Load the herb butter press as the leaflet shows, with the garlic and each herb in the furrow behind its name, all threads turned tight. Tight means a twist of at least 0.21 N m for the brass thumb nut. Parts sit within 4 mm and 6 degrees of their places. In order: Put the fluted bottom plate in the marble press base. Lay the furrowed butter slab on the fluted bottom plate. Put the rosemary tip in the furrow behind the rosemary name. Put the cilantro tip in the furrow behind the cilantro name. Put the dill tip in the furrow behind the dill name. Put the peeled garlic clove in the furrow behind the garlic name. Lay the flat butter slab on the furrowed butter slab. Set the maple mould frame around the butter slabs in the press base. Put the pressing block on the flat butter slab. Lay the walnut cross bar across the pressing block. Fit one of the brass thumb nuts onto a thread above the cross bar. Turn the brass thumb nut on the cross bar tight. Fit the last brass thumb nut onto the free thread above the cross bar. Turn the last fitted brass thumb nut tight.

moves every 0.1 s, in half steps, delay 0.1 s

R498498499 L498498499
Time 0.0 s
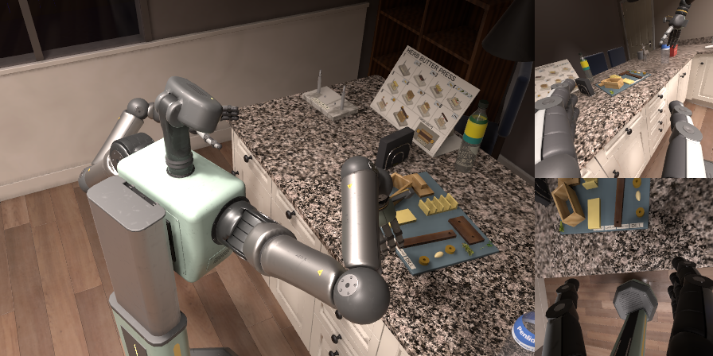C539 R577736491524590537540526412126t500425645i523574647m500574647r477574647e545685394 L470737602595508468467526409126t500576645i523426647m500426647r477426647e359774580

R498494499 L498494499
R498482499e500484500 L498482499e500484500
R497466498e500468500 L497466498e500466500
R498454496e500456500 L498454496e500456503
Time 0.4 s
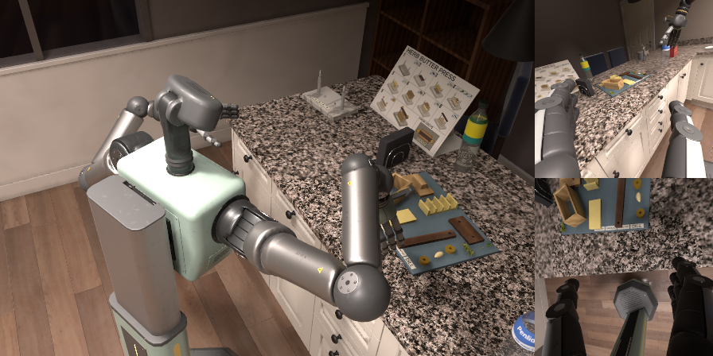C539 R577733491524590537540526412126t500425645i523574647m500574647r477574647e545684394 L470735602595508468468526409126t500576645i523426647m500426647r477426647e359773580

R498448496e499452502 L500448497e501456506
R498450499e499454502 L498450499e502456504
R498456499e500456500 L498456499e500458500
R498460499e502460501 L498460499e500460497
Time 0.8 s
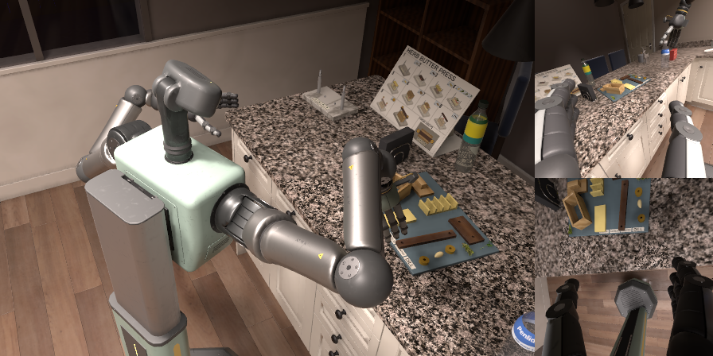C539 R577722491524590537540526412126t500425645i523574647m500574647r477574647e544674394 L470724602595508468467526409126t500576645i523426647m500426647r477426647e359763581

R498458499e502458501 L498458499e500458500
R498460499e502460501 L498460499e498460499
R498470499e503466500 L497470498e499464494
R498484499e504480498 L497484498e498476493
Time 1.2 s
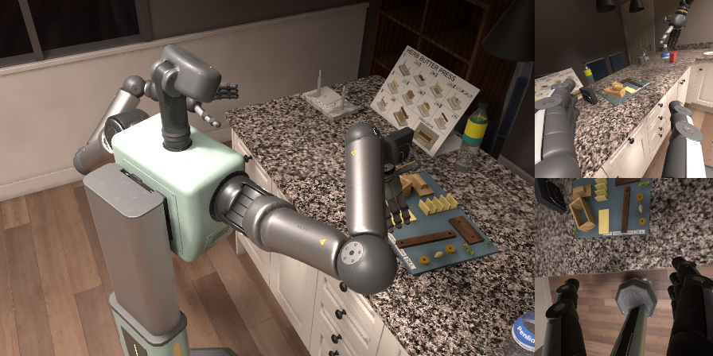C539 R577713491524590537540526412126t500425645i523574647m500574647r477574647e544663394 L470715602595508468467526409126t500576645i523426647m500426647r477426647e359752581

hold
hold
hold
L498496499
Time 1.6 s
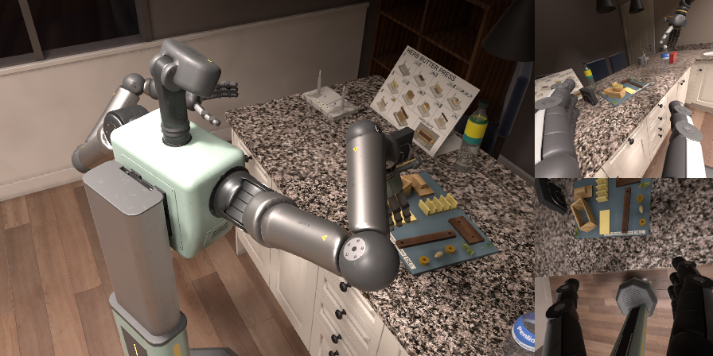C539 R577713491524590537540526412126t500425645i523574647m500574647r477574647e545662394 L470715602595508468467526409126t500576645i523426647m500426647r477426647e359751580

hold
B500501497
B501503492
B502505484
B503508477
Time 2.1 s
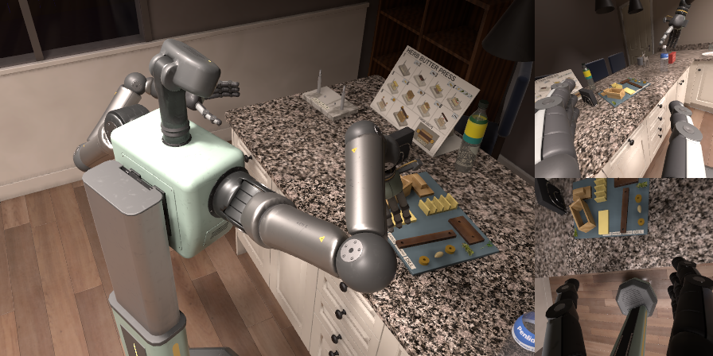C539 R577713489524590537538526411126t500425645i523574647m500574647r477574647e543662393 L471714602594508467466526410126t500576645i523426647m500426647r477426647e360751582

B503511469
B504513463
B505515458
B506517452
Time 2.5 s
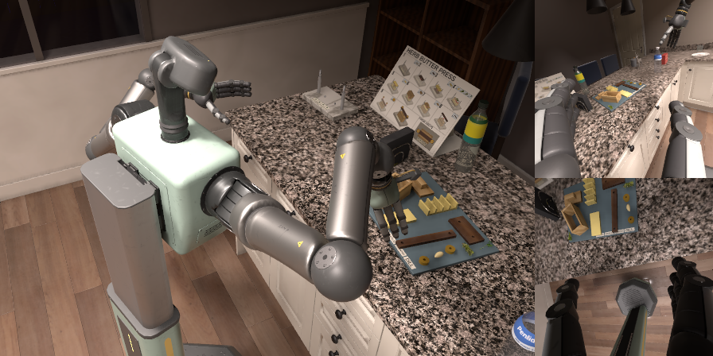C539 R574713479528590533527526407126t500425645i523574647m500574647r477574647e528662387 L482714603589508456456526414126t500576645i523426647m500426647r477426647e369751597

B507518445
B508520440
B508522435
B508523432
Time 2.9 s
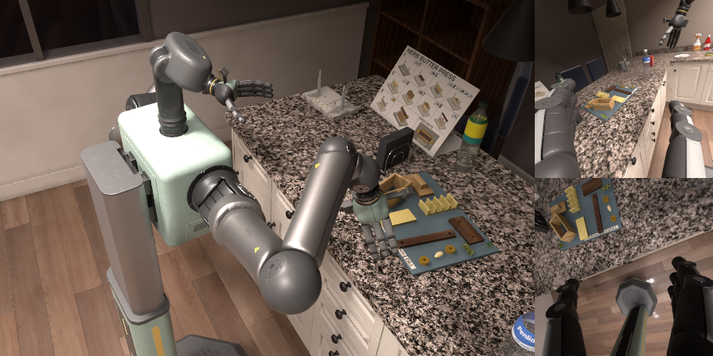C539 R568713466533590529513526404126t500425645i523574647m500574647r477574647e511662383 L496714603582508443443526422126t500576645i523426647m500426647r477426647e381751611

B509525427
B510526423
B510526421
B511527418
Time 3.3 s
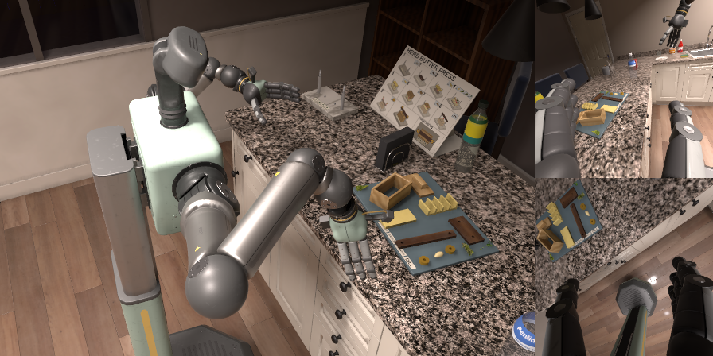C539 R555713449539590520491526404126t500425645i523574647m500574647r477574647e483662380 L516714598567508426427526437126t500576645i523426647m500426647r477426647e405751632

B511528419
B511528418
B511528416
B511528415
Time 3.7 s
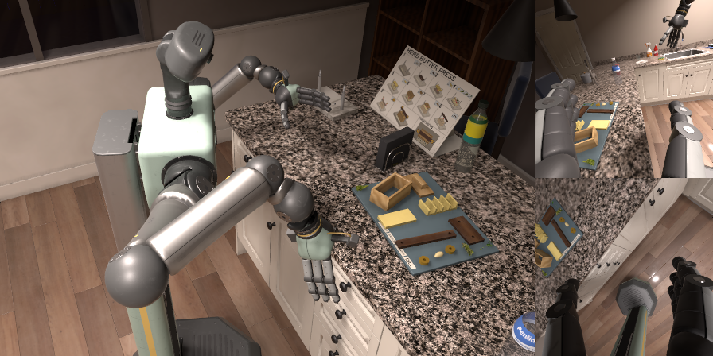C539 R537713434543590510467526409126t500425645i523574647m500574647r477574647e450662385 L537714588546508411413526457126t500576645i523426647m500426647r477426647e437751648

B510528418
B510527420
B510526423
B510525424
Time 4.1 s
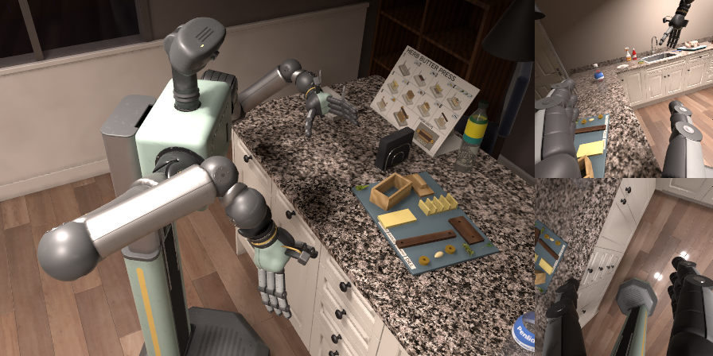C539 R513713423544590498443526422126t500425645i523574647m500574647r477574647e412662403 L555714571520508402405526483126t500576645i523426647m500426647r477426647e481751657

B509524429
B509523433
B508522437
B507519443
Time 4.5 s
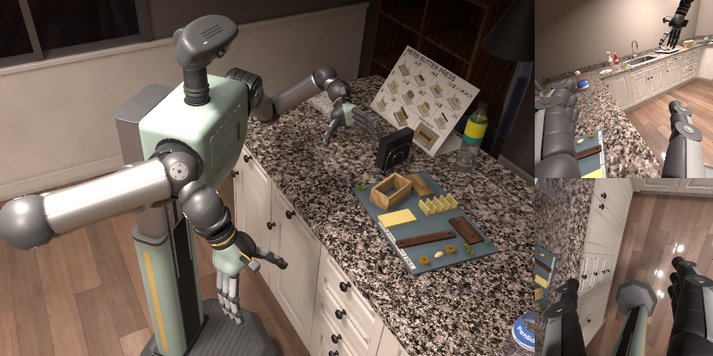C539 R496713419543590490430526434126t500425645i523574647m500574647r477574647e395662416 L565714558501508400403526501126t500576645i523426647m500426647r477426647e505751655

B506517447
B505515454
B505514461
B504512467
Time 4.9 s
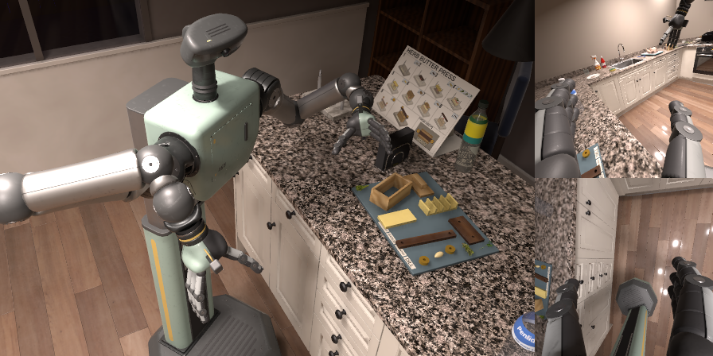C539 R481713419541590484421526445126t500425645i523574647m500574647r477574647e381662432 L571714545486508401405526515126t500576645i523426647m500426647r477426647e527751651

B503509473
B502506481
B501504488
B500502494
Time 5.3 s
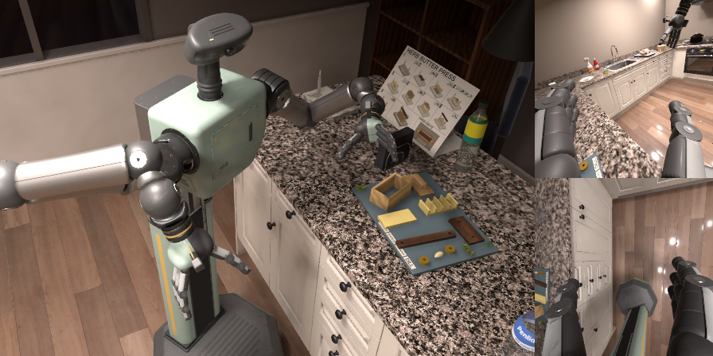C539 R475713420539590481417526451126t500425645i523574647m500574647r477574647e374662441 L573714539479508403406526522126t500576645i523426647m500426647r477426647e539751647

hold
hold
hold
hold
